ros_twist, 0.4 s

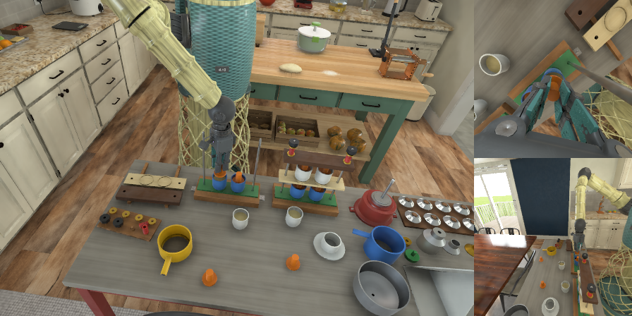R 616 -65 991, 0 1 -100, -97 -23 0, 18. Camera 1343 -193 1674, -73 19 -66, 19 98 7

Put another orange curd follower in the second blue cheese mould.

twist: {linear: {x: 0.000, y: 0.002, z: -0.060}, angular: {x: 0.00, y: 0.00, z: 0.00}}
gripper: {position: 0.013}
